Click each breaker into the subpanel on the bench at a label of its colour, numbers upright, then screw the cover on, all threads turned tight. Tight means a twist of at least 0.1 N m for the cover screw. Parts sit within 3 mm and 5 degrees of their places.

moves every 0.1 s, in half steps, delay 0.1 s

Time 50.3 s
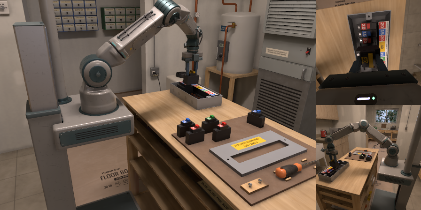C522 R546593595499600501591501541042e508505521

R501524498e512514500
R503548499498498499500
R503566499
R500566504
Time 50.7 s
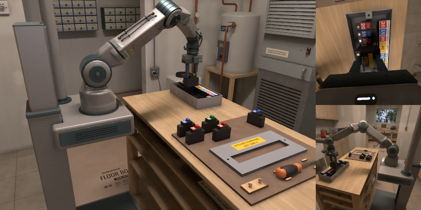C522 R547600595499600500591501541042e511509522

R497556505
R497546505
R499536502
R498534499
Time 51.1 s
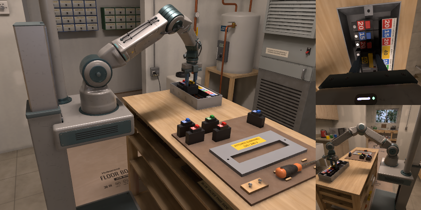C522 R547610596499600500591501541042e512513524

R500530500
R501532498
R501534498500500500500
R501530498
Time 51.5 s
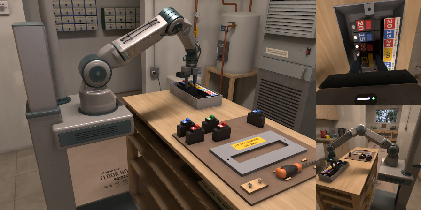C522 R546613596499600500591500541042e513515525

R501514498
R501498498
R501494498
hold
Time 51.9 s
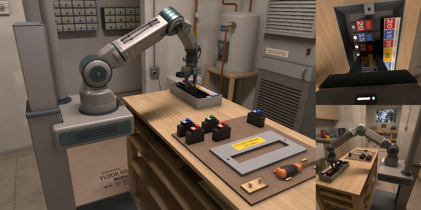C522 R546613596499600500591501541042e512514525

hold
R500498500500500500515
R500500500
hold
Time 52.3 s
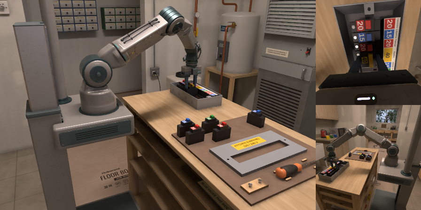C522 R546613596500600500591500541057e512514525

R499498502
R498474499
R497448489
R492446452
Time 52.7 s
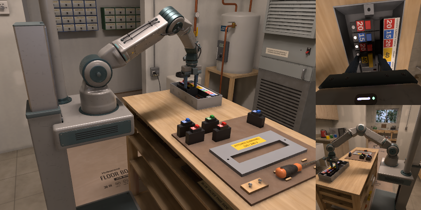C522 R546612596499600500591501541057e512513525

R485462412e490438424
R481482378500498500500
R477494364
R475502359
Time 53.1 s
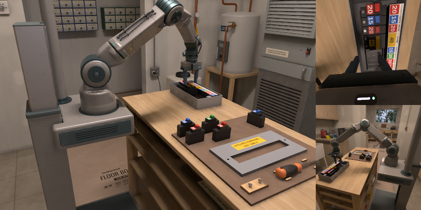C522 R544603581500600500591500542057e510501511

R476504357
R478504358499498502500
R475502359
R475502359
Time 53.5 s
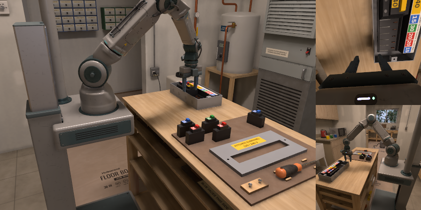C522 R539604548500600501590500543057e501487489

R476502357500498500500
R476504357e454470422
R476504357497498501500e453476424
R475504359497498501500
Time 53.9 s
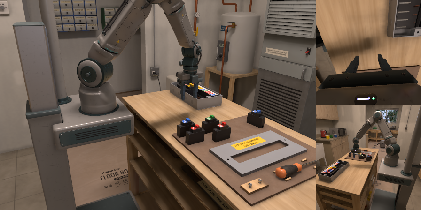C522 R535604523500600501590500544057e494482477

R477502359
R476502361
R478502369
R483502395500498500500
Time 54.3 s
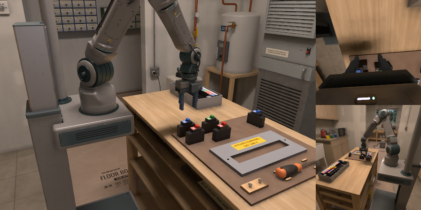C522 R530605491500600501589500545057e481478460

R488500427
R493500462
R498500487
hold
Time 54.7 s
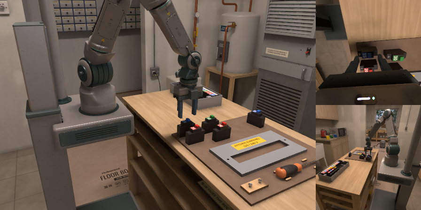C522 R528605478500600501589500546057e478477455

hold
hold
R500522500
R501542498
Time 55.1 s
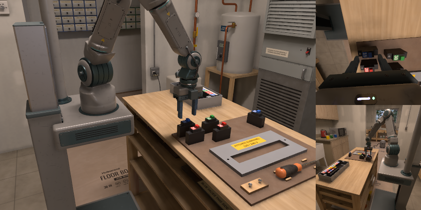C522 R528605478500600501589500546057e478477456

R501548498499502502500
R500536500500502500460
R500520500498500499460
R500508500500500500460
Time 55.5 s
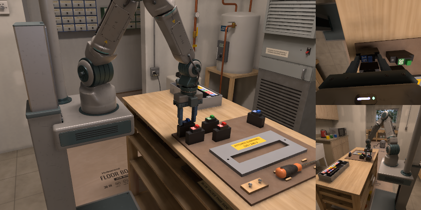C522 R529613478499600501589500545041e485481455

R500508500500500500500
R500504500
R500482500
R500454500
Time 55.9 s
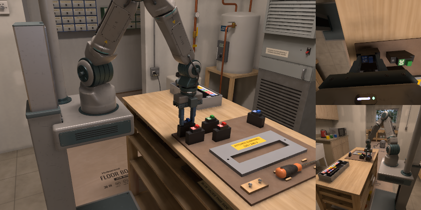C522 R529613478499600500589500545041e484481455

R498420499
R499402506
R507412533e447468526
R517434569
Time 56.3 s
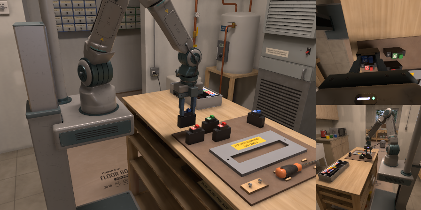C522 R529599478500600500589500545041e473475458

R526466603
R529490626500502500500
R529502634
R530504633502502501500
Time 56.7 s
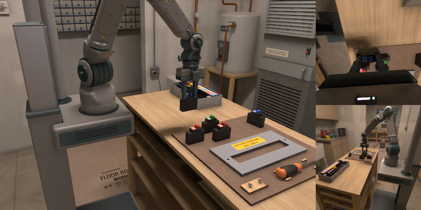C522 R532591496500600500590501545041e475473465

R532502634503502499500
R532502634
R531502635
R530502633
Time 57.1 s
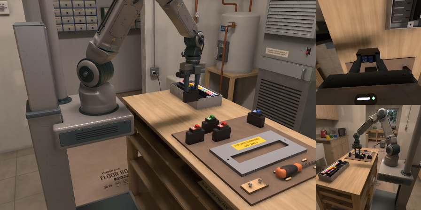C522 R539592527499600500590501543041e492480478

R530502633500502500500
R530500633
R529500634501502498500e553550575
R528502632
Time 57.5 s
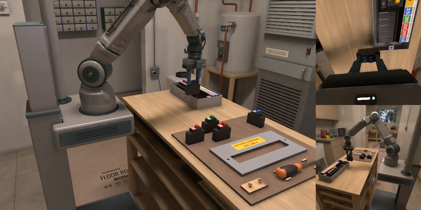C522 R544592551499600500590501543041e500487490

R528502627503502499500
R528502620
R521500594
R515500565
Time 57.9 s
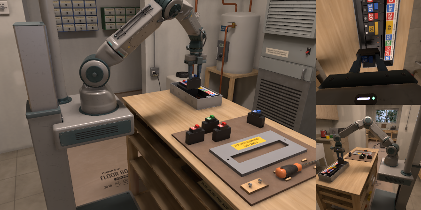C522 R549593577499600500591501542041e509498507

R508498532
R503498511
hold
hold
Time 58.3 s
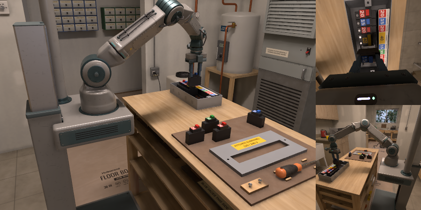C522 R551593586500600500591500542041e510503514

hold
R500524500
R501550498500502500500
R500568500
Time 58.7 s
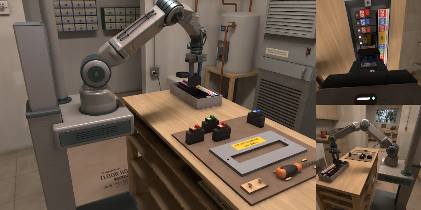C522 R551594586500600501591500542041e510504514

R499566502
R497556505
R500546504
R498538504
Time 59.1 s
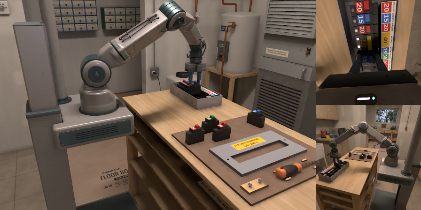C522 R551607586500600500591500541041e513509516

R499534502
R500532500
R501534498
R501536498
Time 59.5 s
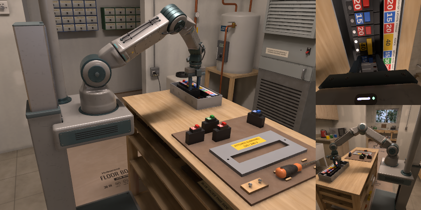C522 R550613587499600500591500541041e515512518

R501532498
R501516498
R501500498
R501496498
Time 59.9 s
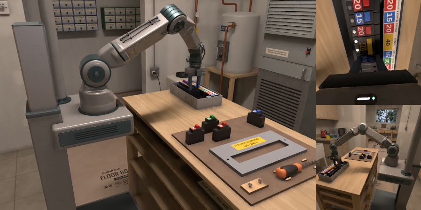C522 R550613587500600500591500541041e514512518

hold
hold
R500498500500500500515
R500500500
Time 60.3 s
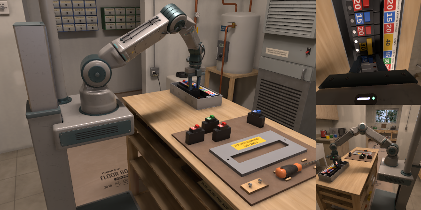C522 R550613587500600500591500541041e514512518

hold
R500498500e505504496
R500474500
R500452488
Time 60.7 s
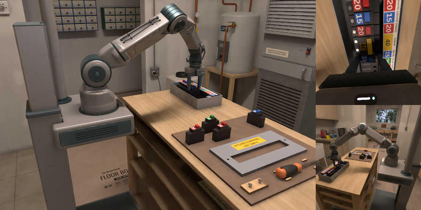C522 R551611587500600500591500541056e514511517

R500450454
R501466411500498500500
R506484378
R503494365499498502500
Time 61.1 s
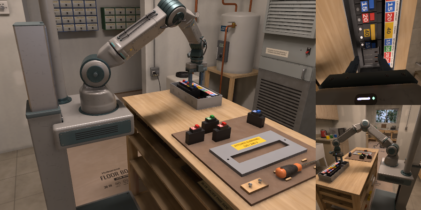C522 R551604575500600501591500541056e512504510

R503502362499498502500e486462405
R504504361e483468406
R505504359500498500500e477470410
R504502361e473474417
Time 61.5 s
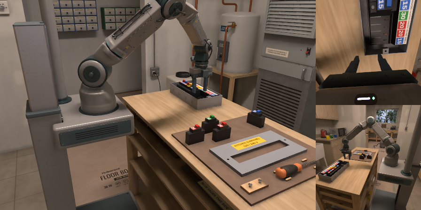C522 R552604547500600501591500542056e509496491

R503502362e471478420
R504502361497498501500e470482422
R505504359
R504502361500498500500
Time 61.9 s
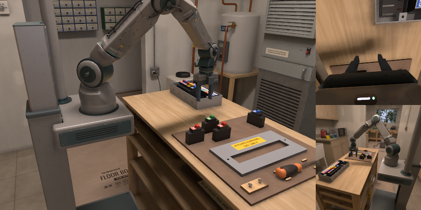C522 R554604515500600500590500544056e502490470

R503502365500498500500
R503502374
R502502401
R502502430500498500500
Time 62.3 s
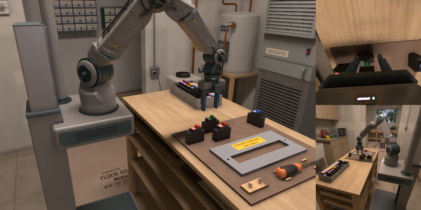C522 R555605492500600501590500545056e497489459

R501500464
R501500487
hold
hold
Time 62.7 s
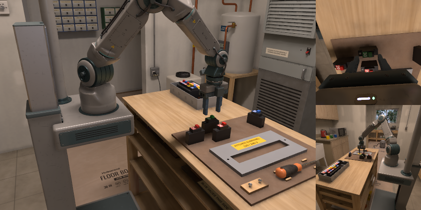C522 R555605486500600501589500545056e495489454

R502524501
R502546501
R502552501
R500538500500502500460
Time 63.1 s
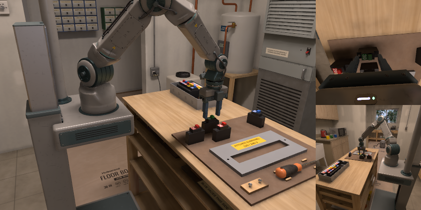C522 R555611486500600501589500545056e498491454

R498520499498502499460
R500510500500500500460
hold
R498506499500500500500
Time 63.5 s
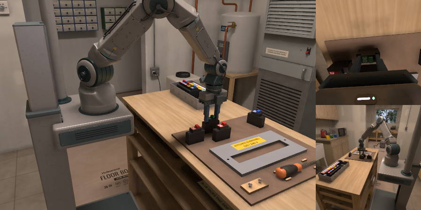C522 R555613486500600501589500545041e500493455

R498484499
R498456499
R500420500e459466496
R499402506
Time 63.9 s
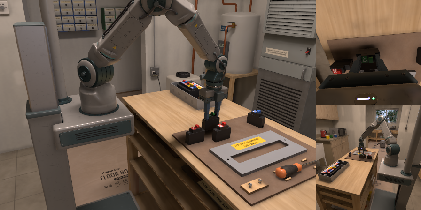C522 R555608486500600500589500545041e498491455

R501410532
R500432566
R501464603
R501488624500502500500
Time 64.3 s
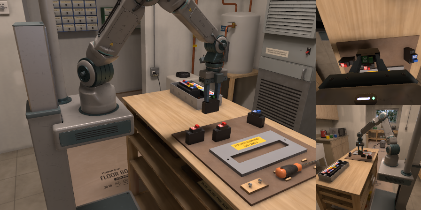C522 R555592494500600500589500545041e490484458

R501502635
R498504636502502501500
R499504634502502501500
R499502634e541524566
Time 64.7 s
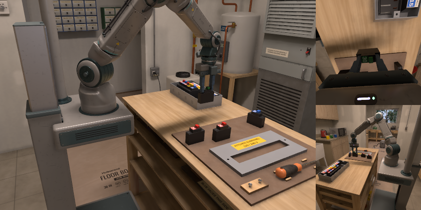C522 R555592521499600500590501544041e497485471

R501502635e541528570
R499500634500502500500e537530575
R499502634e534534580
R499502634501502498500
